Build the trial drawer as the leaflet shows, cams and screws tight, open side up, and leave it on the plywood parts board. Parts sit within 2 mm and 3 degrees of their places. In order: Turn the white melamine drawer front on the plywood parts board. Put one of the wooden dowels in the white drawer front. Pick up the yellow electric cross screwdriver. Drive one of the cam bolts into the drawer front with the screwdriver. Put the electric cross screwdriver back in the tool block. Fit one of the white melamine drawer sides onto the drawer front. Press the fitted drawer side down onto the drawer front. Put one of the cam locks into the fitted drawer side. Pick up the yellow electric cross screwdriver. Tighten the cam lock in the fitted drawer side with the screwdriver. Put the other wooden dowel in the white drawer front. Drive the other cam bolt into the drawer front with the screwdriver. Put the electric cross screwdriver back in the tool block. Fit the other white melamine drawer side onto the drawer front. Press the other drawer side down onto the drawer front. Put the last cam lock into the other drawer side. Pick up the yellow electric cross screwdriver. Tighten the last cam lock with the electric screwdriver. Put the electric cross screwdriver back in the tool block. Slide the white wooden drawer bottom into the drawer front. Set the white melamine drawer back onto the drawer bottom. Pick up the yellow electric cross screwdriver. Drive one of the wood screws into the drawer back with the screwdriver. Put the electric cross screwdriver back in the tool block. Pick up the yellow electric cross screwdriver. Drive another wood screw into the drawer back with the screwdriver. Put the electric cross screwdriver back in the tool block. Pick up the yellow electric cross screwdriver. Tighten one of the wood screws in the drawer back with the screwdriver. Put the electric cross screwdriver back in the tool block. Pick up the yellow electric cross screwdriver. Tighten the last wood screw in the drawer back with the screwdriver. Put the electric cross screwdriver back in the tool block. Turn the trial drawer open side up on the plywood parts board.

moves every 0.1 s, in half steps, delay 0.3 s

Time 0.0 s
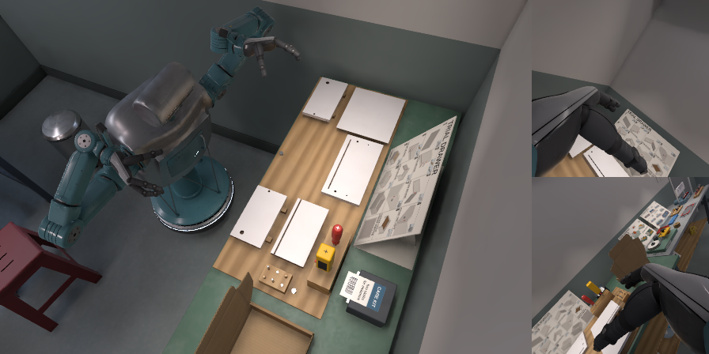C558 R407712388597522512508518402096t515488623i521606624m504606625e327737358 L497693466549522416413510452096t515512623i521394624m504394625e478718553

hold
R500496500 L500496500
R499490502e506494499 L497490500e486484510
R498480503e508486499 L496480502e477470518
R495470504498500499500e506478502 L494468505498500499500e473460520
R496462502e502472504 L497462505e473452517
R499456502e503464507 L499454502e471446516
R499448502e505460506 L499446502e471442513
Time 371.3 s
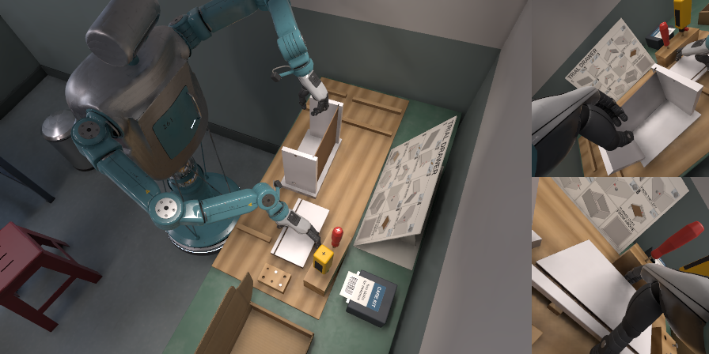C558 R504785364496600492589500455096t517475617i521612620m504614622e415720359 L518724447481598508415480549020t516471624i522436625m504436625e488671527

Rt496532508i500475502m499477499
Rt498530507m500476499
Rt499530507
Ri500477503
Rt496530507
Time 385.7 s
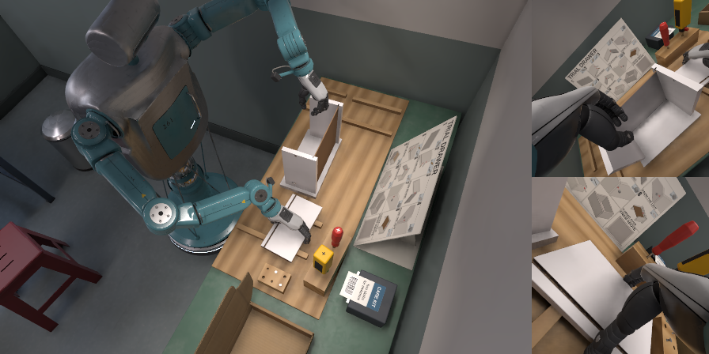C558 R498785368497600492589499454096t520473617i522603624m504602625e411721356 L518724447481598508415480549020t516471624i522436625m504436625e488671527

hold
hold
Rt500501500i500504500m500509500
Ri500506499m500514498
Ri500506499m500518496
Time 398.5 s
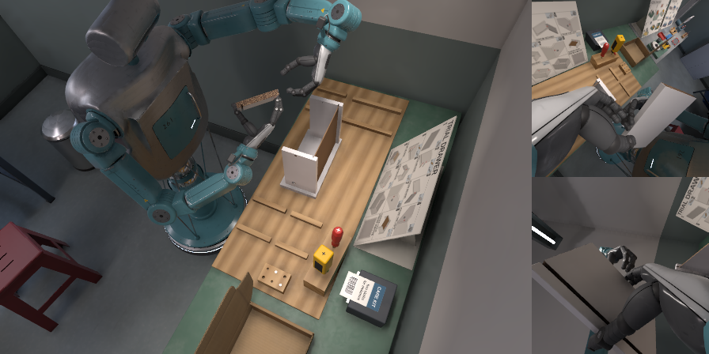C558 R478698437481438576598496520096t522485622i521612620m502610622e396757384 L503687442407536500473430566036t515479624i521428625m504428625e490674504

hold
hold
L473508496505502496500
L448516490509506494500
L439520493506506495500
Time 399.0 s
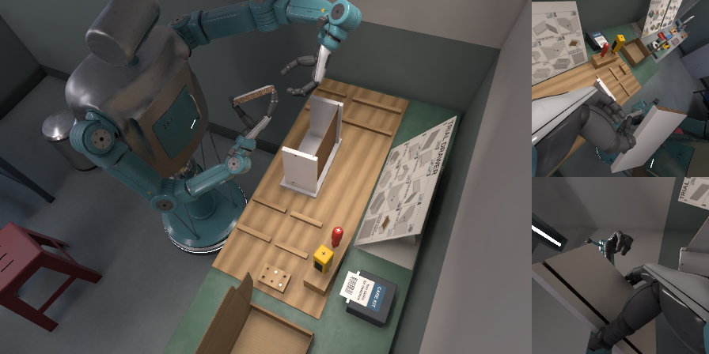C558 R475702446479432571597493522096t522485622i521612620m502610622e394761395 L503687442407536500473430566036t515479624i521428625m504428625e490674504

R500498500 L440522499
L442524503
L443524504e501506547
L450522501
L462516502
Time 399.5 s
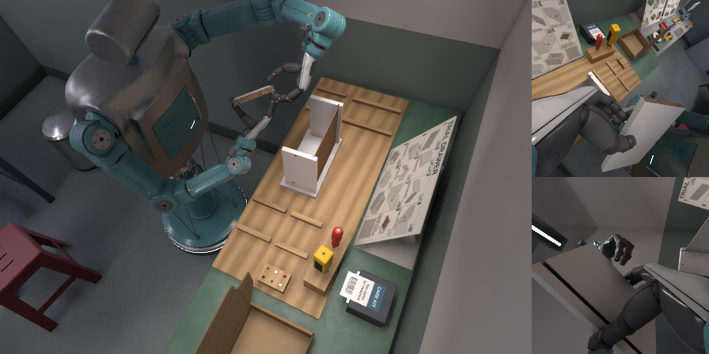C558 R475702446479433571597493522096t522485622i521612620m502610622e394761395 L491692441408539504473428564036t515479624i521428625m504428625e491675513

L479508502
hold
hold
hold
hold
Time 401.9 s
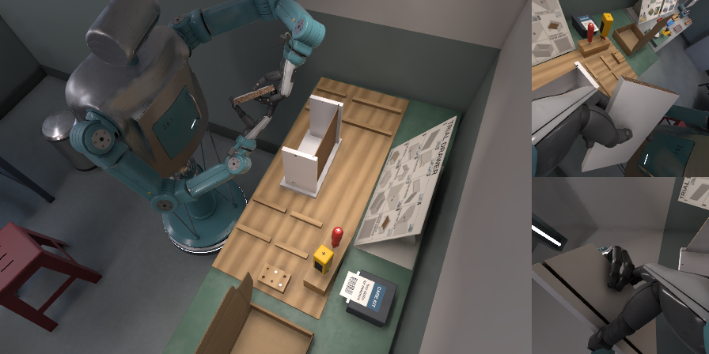C558 R475702446479433571597493522096t522485622i521612620m503610622e394761395 L480696441408539504473428564010t516466624i523442625m504441625e491677521

hold
hold
R500500500t498523504i500481505m501481502
Rt499508502i500494502m500494501
Rt500499500i500501500m500501500
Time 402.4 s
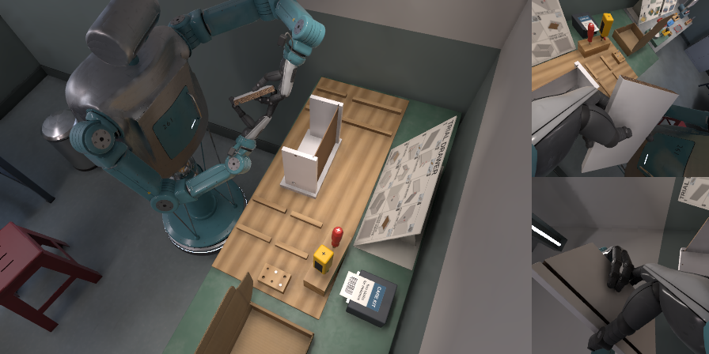C558 R475702446479433571597493522096t522485622i521612620m503610622e394761395 L480696441408539504473428564008t515465624i521442625m504441625e491677521

Rt500498499i500501499m500501499
Rt500498499i500501499m500501499
Rt500499499i500501499m500502498 L500500500
Rt500496497i500506496m500505496
Rt496488492i500512491m501511492
Rt497489493i500510493m501509494
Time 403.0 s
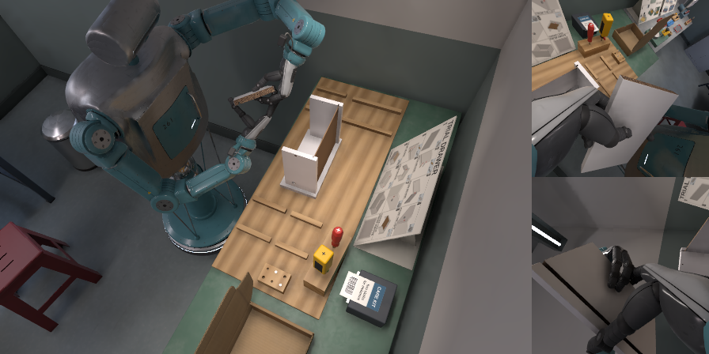C558 R475702446479433571597493522096t522482620i521614619m503612622e394761395 L480696441408539504473428564008t515465624i521442625m504441625e491677521

Rt495493495i500504496
Rt496499498i500499501
hold
hold
hold
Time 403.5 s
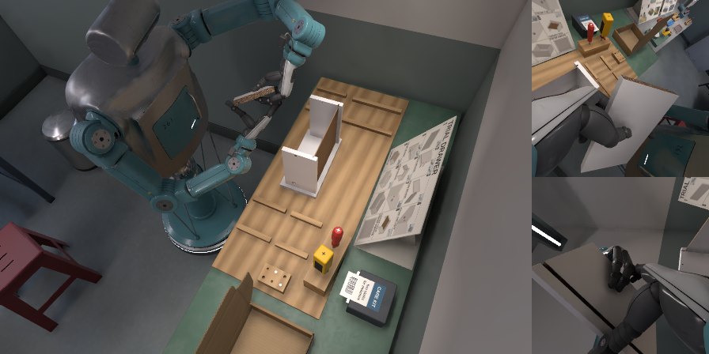C558 R475702446479433571597493522096t519470613i521625611m503623614e394761395 L480697441408539504473428564008t515465624i521442625m504441625e491677521

hold
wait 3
R507518480
R512536462e494498488
R514544453e495498487
R511540457e498500489
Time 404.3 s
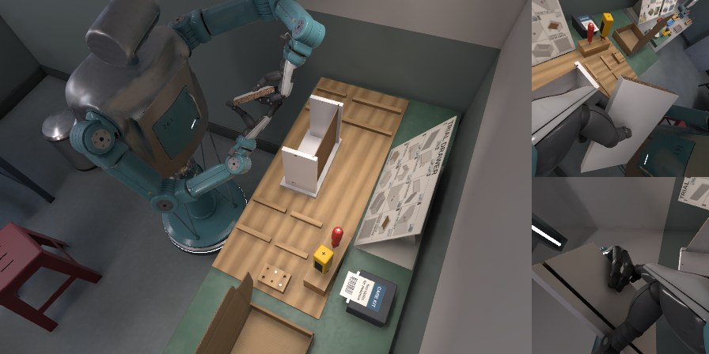C558 R475702446479433571597493522096t515471613i521623613m503623614e394761395 L480697441408539504473428564008t515465624i521442625m504441625e491677521

R506526475e499500494
hold
R500500500
hold
hold
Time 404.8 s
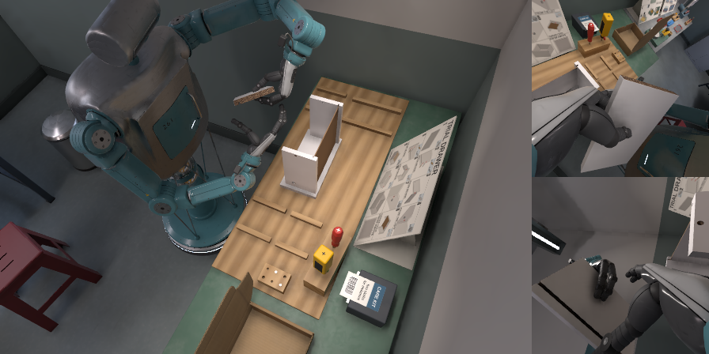C558 R478711436479433571597493522096t515471613i521623613m503623614e393761392 L480697441408539504473428564008t515465624i521442625m504441625e491677521

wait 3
Lt500485498i499517492m501517489
Lt500484497i499518491m501518488
Li499517492m500517489
Lt502479495i500512494m498514492
Lt503479495i500512494m501512492
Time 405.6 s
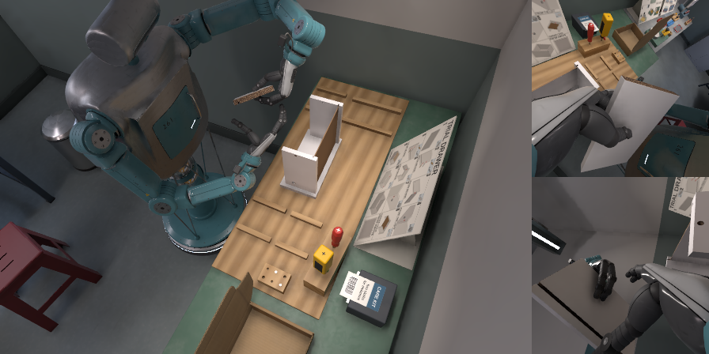C558 R478711436479433571597493522096t515471613i521623613m503623614e393761392 L480697441408539504473428564009t514468625i521444625m507443624e491677521

Li500513494
hold
hold
hold
Ri500499501
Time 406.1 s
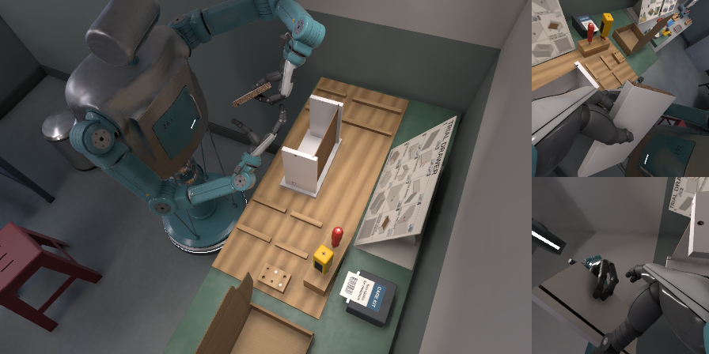C558 R478711436479433571597493522096t515471613i521623613m503623614e393761392 L480697441408539504473429564009t514470627i521446623m501446621e491677521

Rt500503503i500495504m501498502
Rt502509506i500489508m501493506
Rt501514509i500484510m500487509
Rt500514508m500486509
Rt501509505
Rt499505502
Rm500498501
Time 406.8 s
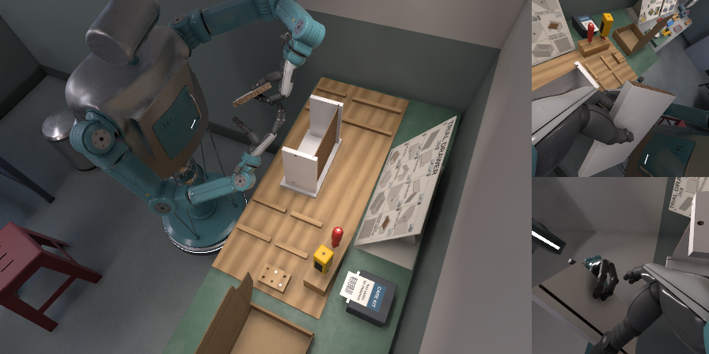C558 R478711436479433571597493522096t516478618i521614620m504617619e393761392 L480697441408539504473429564009t514470627i521446623m501446621e491677521

hold
R487500473t499505501i500489501m500494500
R464502430t499511501i500484501m500488500
R450506395494502501500t500515501i500485501m500488500
R448506384487506501500t500512500i500494500m500488500
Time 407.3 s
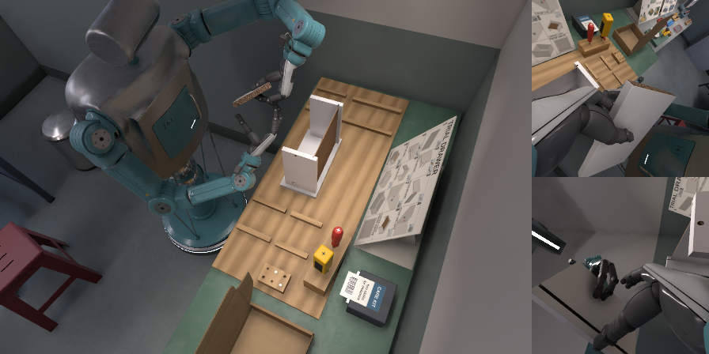C558 R477711436479433571597493522096t516488623i521606624m504607625e393761392 L480697441408539504473429564009t514470627i521446623m501446621e491677521

R463502400474510501500t500505500i500498500m500495500e454478413 L512520497498496506500
R489498433460516501500t500501500i500499500m500499500e472464409 L534556490490488517500
R509496457448520500500t500501500m500498500e486454414 L549584486481484526500
R516496467444520502500 L555592485479482529500
R515494472444522502500 L548578488482478529500
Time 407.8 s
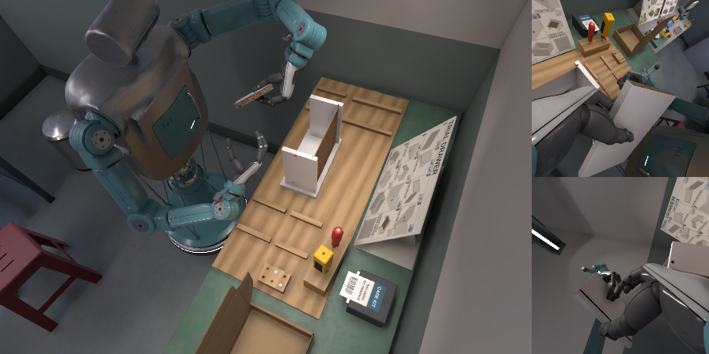C558 R467713411485443581599497517073t515503624i521590625m504591625e381759376 L481700441407536501474429565009t514470627i521446623m501447621e491678521

R514494473444522502500 L540556492486474527500
R515494476444522502500 L531530495488470523500
R516494477444522502500 L523508499492466521500
R515494479444522502500 L516496502495464521500
R515494479446522503500 L515492503495462521500
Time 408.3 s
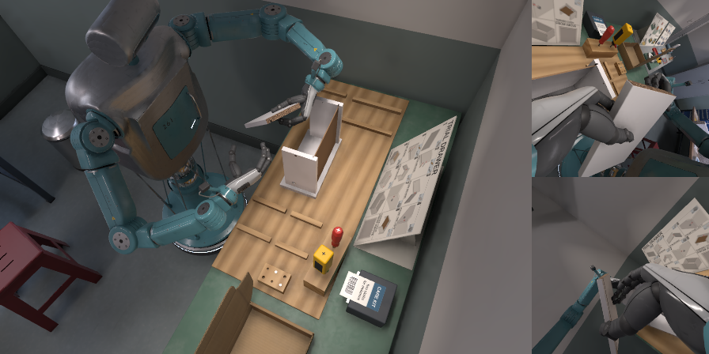C558 R472713403503491600600502497071t515504624i521589625m504590625e378745354 L494718436403510478477434571009t514470627i521446623m501447621e492697523

R515494479446522503500 L513492502495462521500e486506554
R517494480444522502500 L513492502495464521500e484504550
R516496482444522502500 L513492502493464520500e483506547
R517496483444522502500 L513492502493464520500
R517498483444522502500 L512494501495464521500
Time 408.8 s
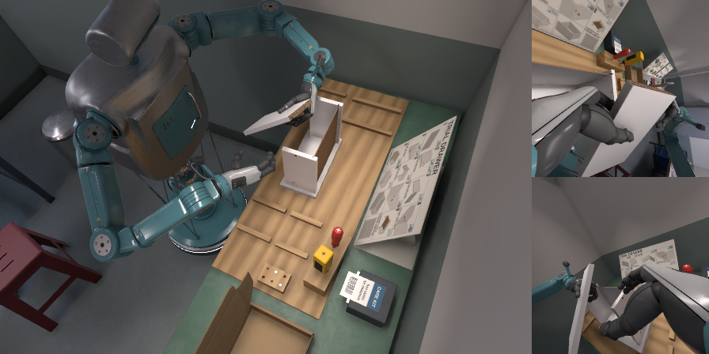C558 R477714397522540589597498477071t515504624i521589625m504590625e378725340 L499717435416490447467432566009t514470627i521446623m501447621e489702536

R519496484444522502500 L512490501495464521500
R519498484444522502500 L512492501495464521500
R518498486443522501500 L513492499493464520500
R519498484442522503500 L511494498493464520500
R519500484443522504500 L511492498495464521500
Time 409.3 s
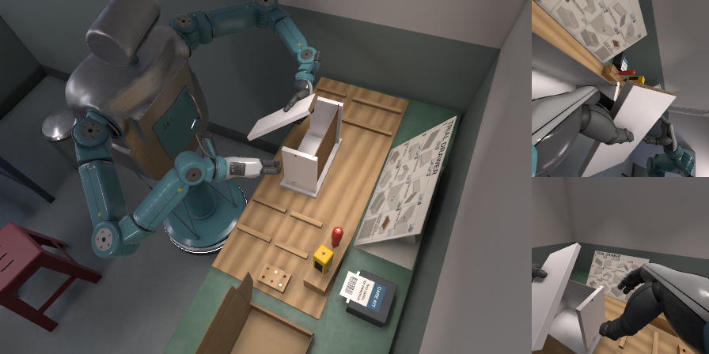C558 R482715391536577552591484462071t515504624i521589625m504590625e386714338 L504714435441473424459429557009t514470627i521446623m501447621e485703547

R519502484444520502500 L511490498495464521500
R520502482444518502500 L511490498495464521500
R523502475442512503500e543468523 L510490497495464521500
R528504464440500504500e523468512 L510490497493464520500
R530504455442490505500 L510492497495464521500
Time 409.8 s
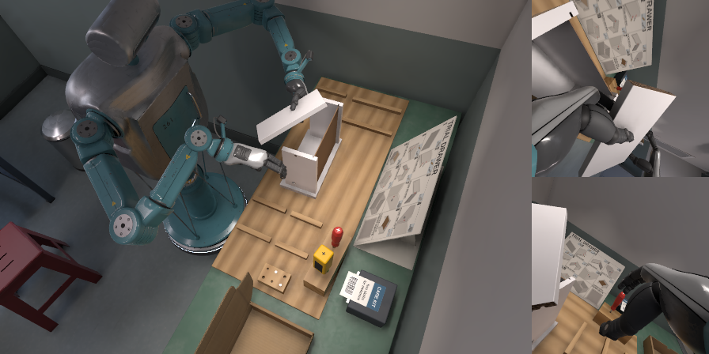C558 R487715385540592500584464459071t515504624i521589625m504590625e400706343 L508712434476461411455423546009t514470627i521446623m501447621e481703554

R530504448444484507500 L510496500497466522500
R531504443444482507500 L511500505501466523500
R531504443445482508500 L512510514504468525500
R530504445445482508500e485486490 L510516520507470527500e504486498
R530506445445480505500e484486488 L511518523509470529500
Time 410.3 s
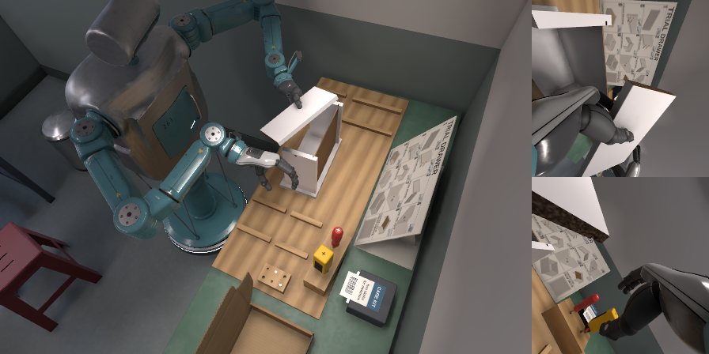C558 R495716372538580454586452486071t515504624i521589625m504590625e405700345 L513710434514456411458416535009t514470627i521446623m501447621e482699553

R527516445445480505500 L511518523510470527500
R523532450445480508500 L510518520507472527500
R519556460445482508500 L512524521507472527500
R515580469445482508500 L512532521509472526500
R513596475444480507500e495542504 L508542516508478520500
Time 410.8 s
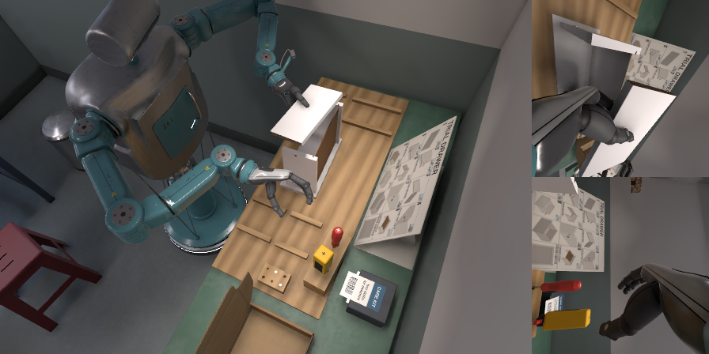C558 R503717356544551426588460525071t515504624i521589625m504590625e402697342 L517715440548471417473405518009t514470627i521446623m501447621e483695552

R510602475444480507500e500544507 L504548508505488511500
R507598480449482506500e505542511 L503540502
R507586483457484506500e503542512 L502520501
R504558488469488505500e503530510
R501528496486494502500
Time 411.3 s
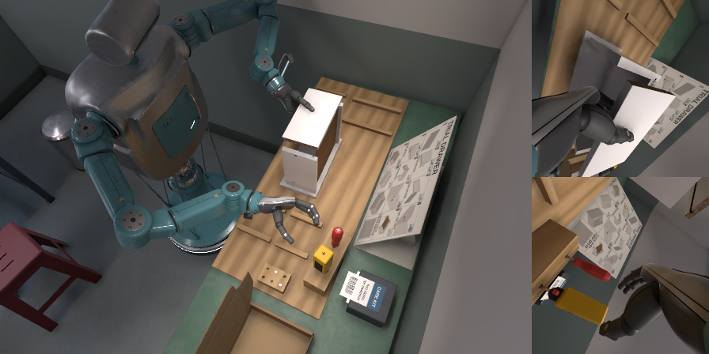C558 R507739347556513418583487554071t515504624i521589625m504590625e400706343 L520726444566485427487401508009t514470627i521446623m501447621e485695548

L498500499
R500498500500500500500
hold
L500502500
R500498500 L500508500
L500514500
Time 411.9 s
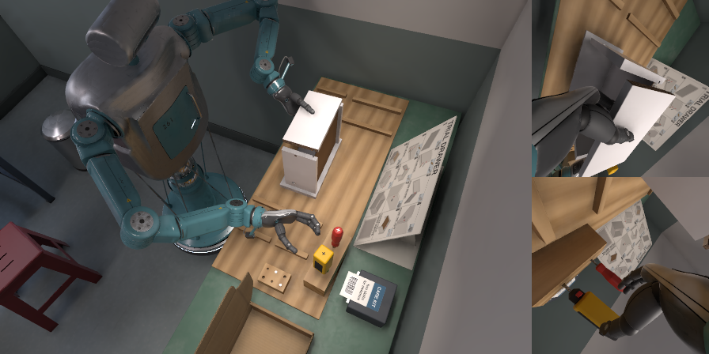C558 R508749346561500421579500561071t515504624i521589625m504590625e401713345 L520728444566485427487401508009t514470627i521446623m501447621e485696548

L500514500
L500514500
L500514500499502502500
L500514500
L502510501
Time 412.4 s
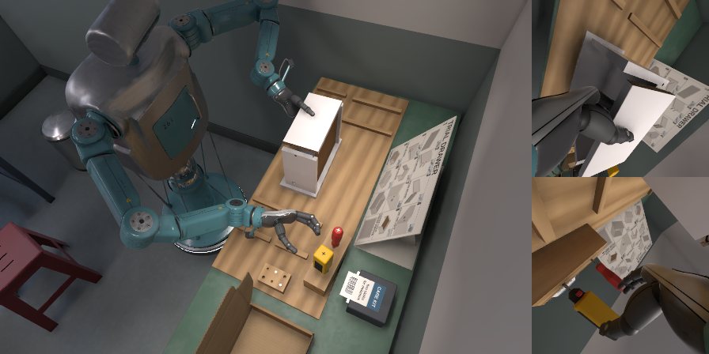C558 R508749346561500421579500561071t515504624i521589625m504590625e401712345 L520731444566485427487401508009t514470627i521446623m501447621e485697548

L500508503
L500506503
L500504503
L502502504
hold
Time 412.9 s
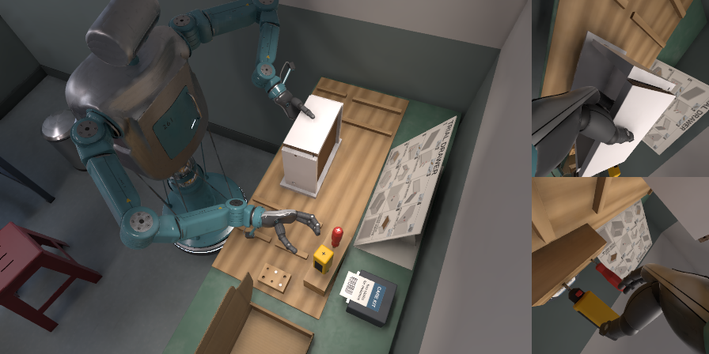C558 R508749346561500421579500561071t515504624i521589625m504590625e401712345 L520734444566485426488401509009t514470627i521446623m501447621e485699548

L502500501501500498500
L500500500
L500500500501500498500
L500500500501500498500
L500500500
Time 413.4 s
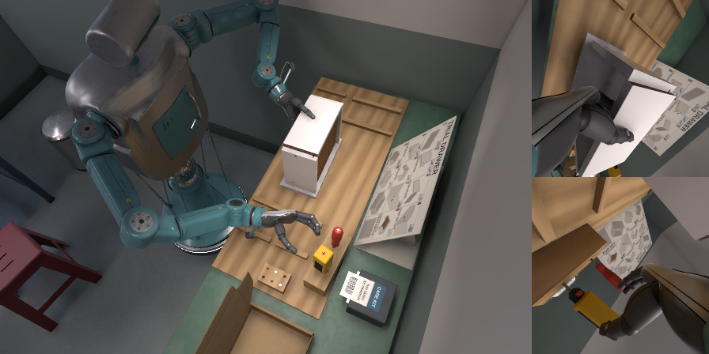C558 R508749346561500421579500561071t515504624i521589625m504590625e401712345 L520735445565485426487401508009t514470627i521446623m501447621e485699548

L500500500501500498500
hold
hold
hold
L500502500
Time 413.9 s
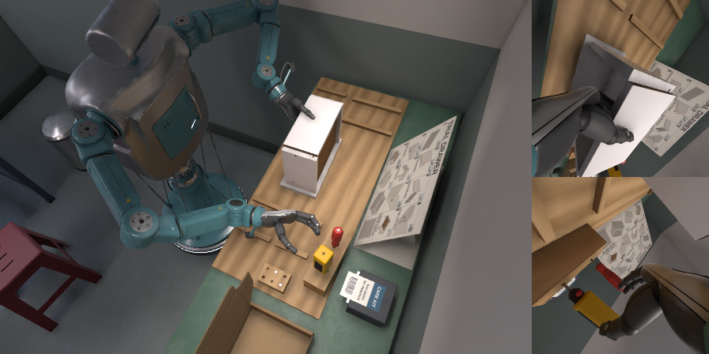C558 R508749346561500421579500561071t515504624i521589625m504590625e401712345 L520735445565486425486401507009t514470627i521446623m501447621e485700548

L500504500
L500504500
L500504500
hold
L499502502
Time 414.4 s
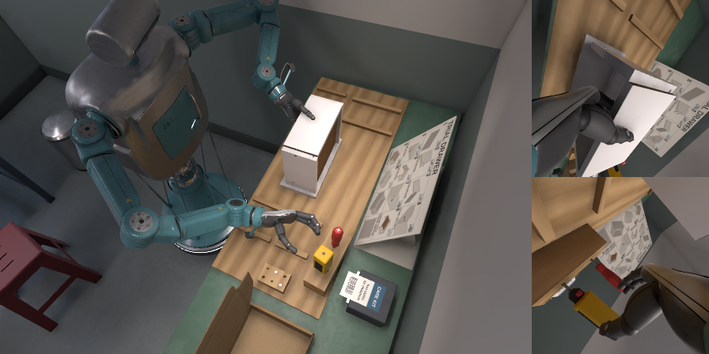C558 R508749346561500421579500561071t515504624i521589625m504590625e401712345 L520736445565485425486401507009t514470627i521446623m501447621e485700548

hold
L497500500
hold
L500502500
hold
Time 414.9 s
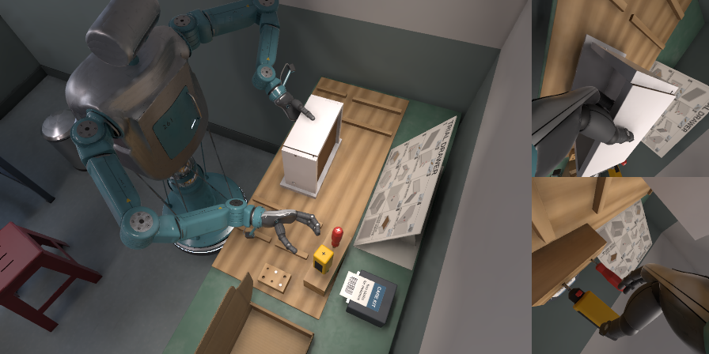C558 R508749346561500421579500561071t515504624i521589625m504590625e401712345 L520736445565485425486401507009t514470627i521446623m501447621e485700548

hold
L500502500
hold
L500502500
L500502500
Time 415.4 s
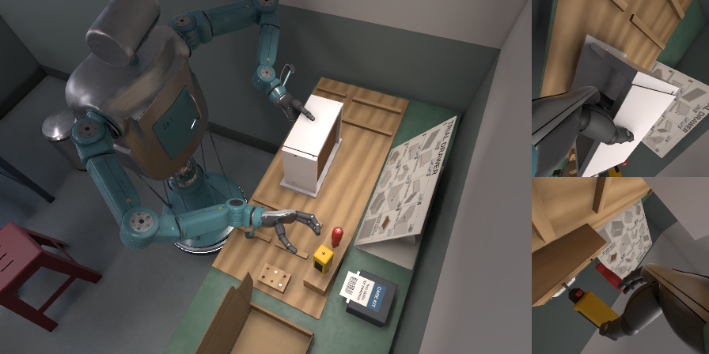C558 R508749346561500421579500561071t515504624i521589625m504590625e401712345 L520737445565485425486401507009t514470627i521446623m501447621e485701548

L500502500
hold
hold
hold
R503500495500502500500
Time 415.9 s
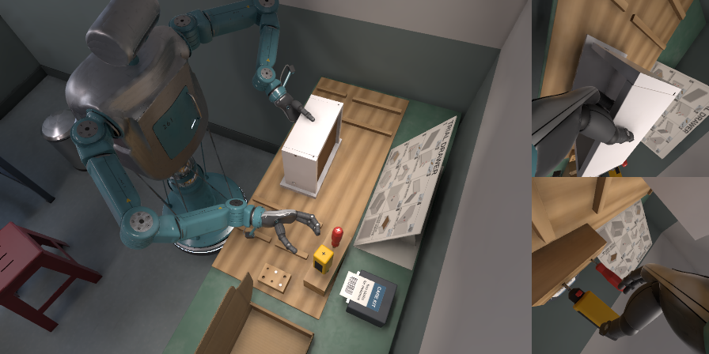C558 R508749346561500421579500561071t515504624i521589625m504590625e401712345 L520738445565486425486401507009t514470627i521446623m501447621e485701548

R521500473500506500500
R542500449500510500500
R550500437500510500500
R546500435500508500500
R541502439e532502528
R536502442e532502528
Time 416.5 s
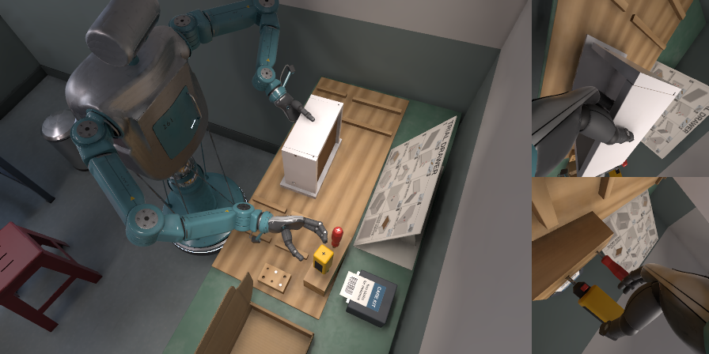C558 R514748338557500418582500557071t515504624i521589625m504590625e404713347 L520738445565486426486401507009t514470627i521446623m501447621e485701548

R531500453
R523500465
R513500482
hold
R498500499
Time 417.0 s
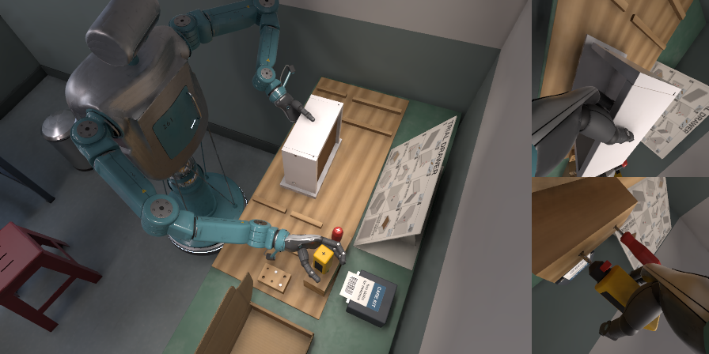C558 R524749324555500416584500555071t515504624i521589625m504590625e412715354 L520738445565486426486401507009t514470627i521446623m501447621e485701548

R498500499
Rt501509500i500492500m500493500
Rt503524501i500481501m500482501
Rt503532500i502484502m499484502
Rt505541491i501476495m500477493
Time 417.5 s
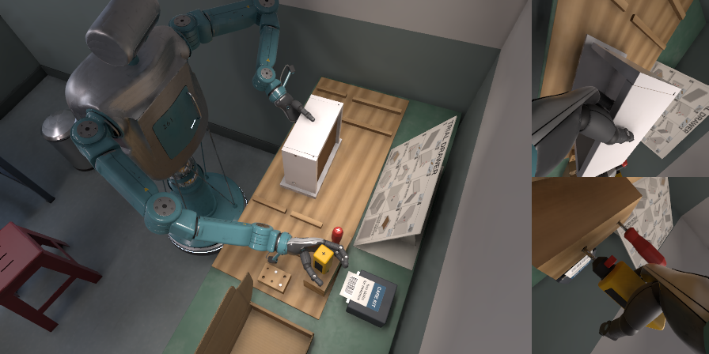C558 R525749322555500416584500555070t515504624i521589625m504589625e414715356 L520738445565485425486401507009t515470627i521446623m501447621e485701548

Rt506544480i500476493m501477491
Rt501501498i499476492m501478490
Rt498488505i498478489m501480487
Rt501507500i498479489m500482485
Rt504533483i497480487m501484484
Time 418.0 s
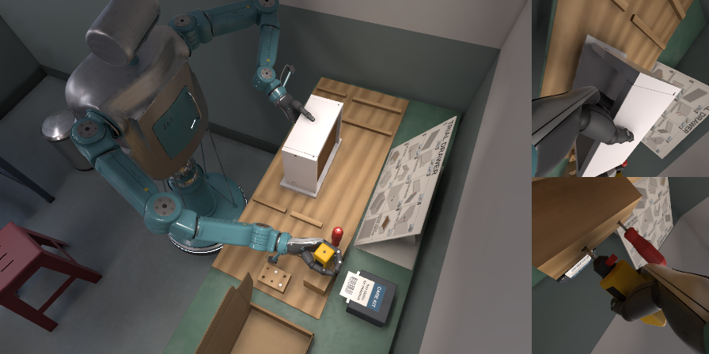C558 R525749322555500416584500555000t520548618i522562622m505558619e414715356 L520738445565485425486401507009t515470627i521446623m501447621e485701548

Rt505537479i496482486m500486483
Rm500488482
Rt504530482i496482487m500488483
Rm500489482
Rt504531482i496483487m500489482
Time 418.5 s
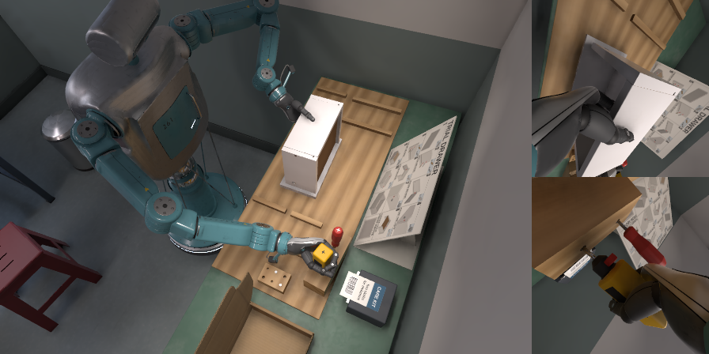C558 R525748322555500416584499555000t521541621i522550615m505540604e414716356 L520738445565485425486401507009t515470627i521446623m501447621e485701548

Rm501489482
hold
hold
hold
hold
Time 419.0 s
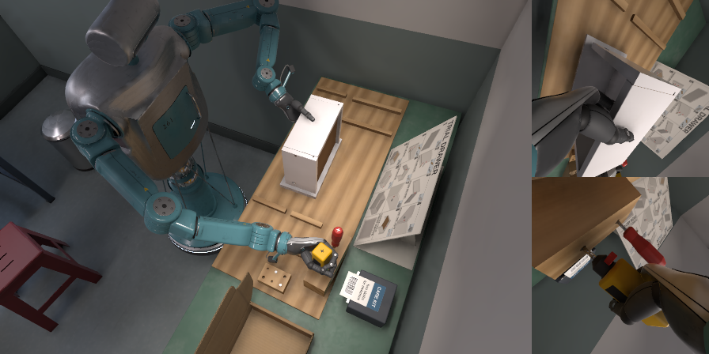C558 R525748322555500416584500555000t520541620i522550614m505538601e414715356 L520738445565485425486401507009t515470627i521446623m501447621e485701548

hold
hold
hold
hold
hold
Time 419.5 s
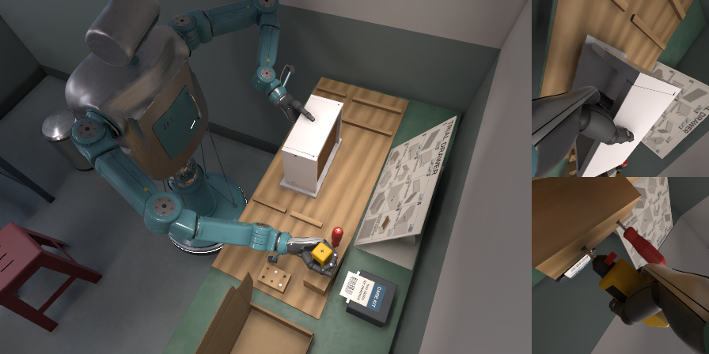C558 R525748322555500416584500555000t520541620i522550614m505538601e414715356 L520738445565485425486401507009t515470627i521446623m501447621e485701548

hold
hold
hold
hold
hold
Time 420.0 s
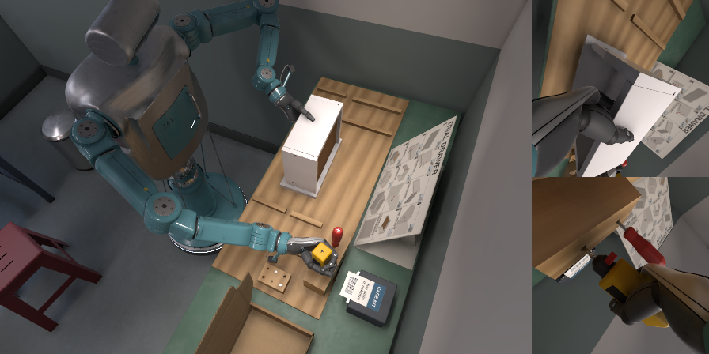C558 R525748322555500416584500555000t520541620i522550614m505538601e414715356 L520738445565485425486401507009t515470627i521446623m501447621e485701548

hold
hold
hold
hold
hold
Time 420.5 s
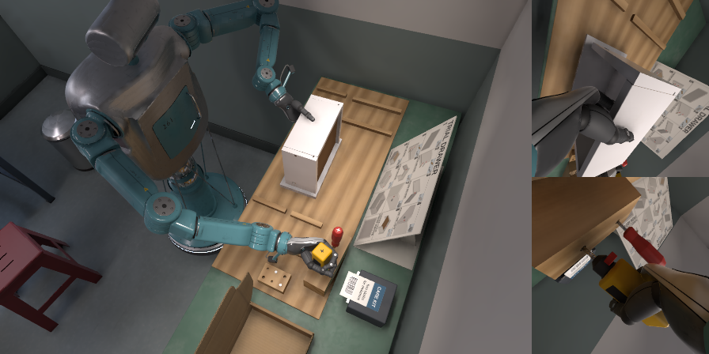C558 R525748322555500416584500555000t520541620i522550614m505538601e414715356 L520738445565485425486401507009t515470627i521446623m501447621e485701548

hold
hold
Ri496483487
hold
hold
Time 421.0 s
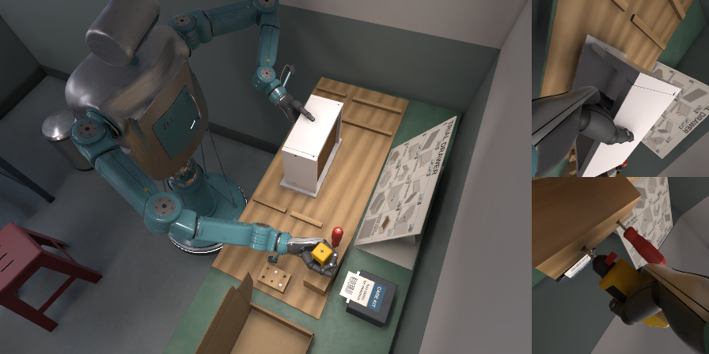C558 R525748322555500416584500555000t520541620i522550614m505538601e414715356 L520738445565485425486401507009t515470627i521446623m501447621e485701548

hold
hold
hold
R500478500
R500454500
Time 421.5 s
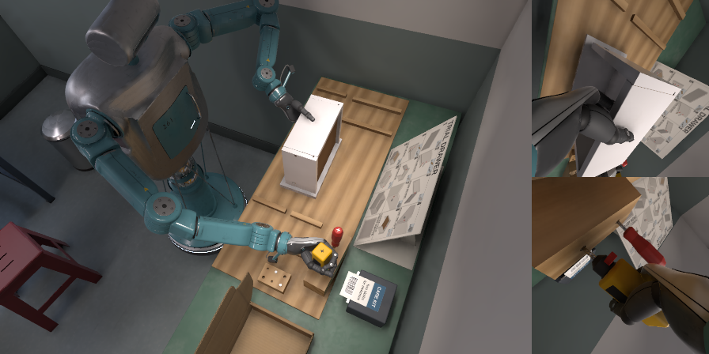C558 R525748322555500416584500555000t520541620i522550614m505538601e414715356 L520738445565485425486401507009t515470627i521446623m501447621e485701548

R498430499
R500424500
R500424500e492450480
R500430500e494450484
R500442500
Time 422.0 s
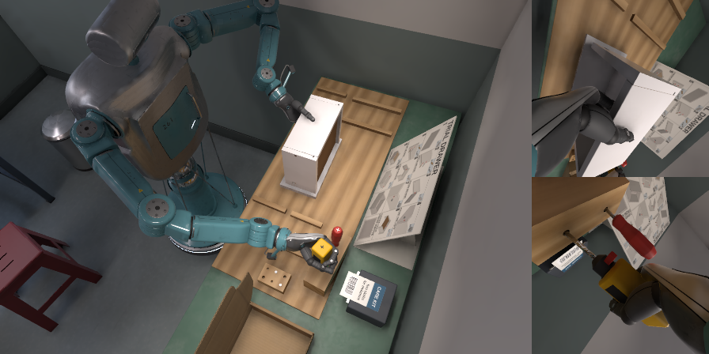C558 R525739322555500416584500555000t521541620i522550614m505538601e412711352 L520738445565485425486401507009t515470627i521446623m501447621e485701548

R493460500
R462488502
R427512502503500500500
R410524502
R407526503e423502460
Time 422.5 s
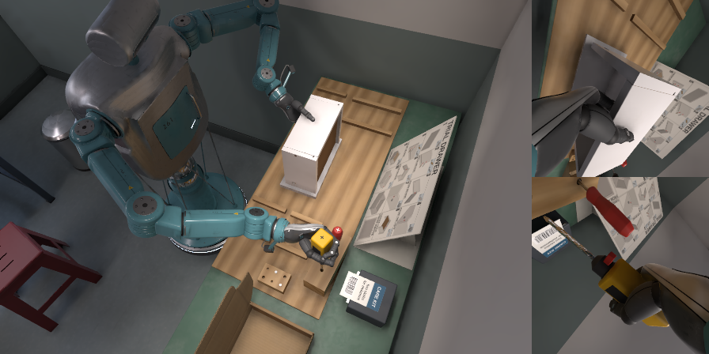C558 R524724322555499416584500555000t520542620i522550614m505538601e409700348 L520738445565485425486401507009t515470627i521446623m501447621e485701548

R410526505501500498500e426500467
R413524504e431504473
R426520504503500500500
R442516503
R467508501
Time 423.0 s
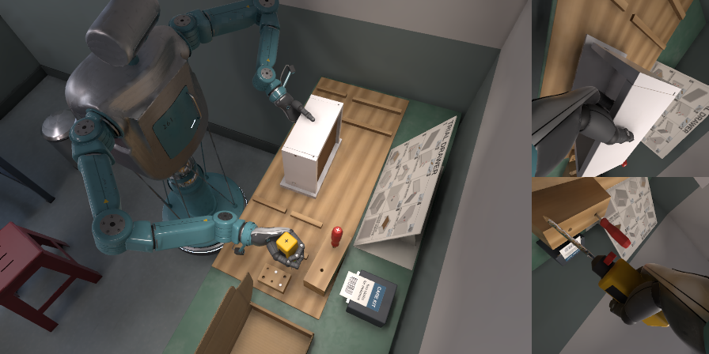C558 R501731323555500417583499555000t520542620i522550614m505538601e390700337 L520738445565485425486401507009t515470627i521446623m501447621e485701548

hold
hold
hold
R497510500503500502500
R494522501
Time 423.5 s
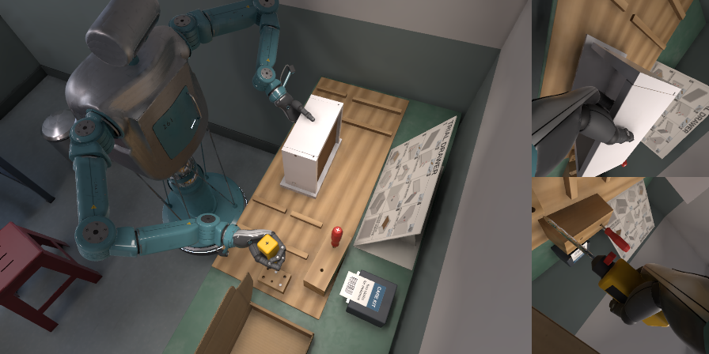C558 R491733323555501417583498555000t520542620i522550614m505538601e380701334 L520738445565485425486401507009t515470627i521446623m501447621e485701548

R494526501506500502500
R494524501506500502500
R497514500
R500508500
R503502500
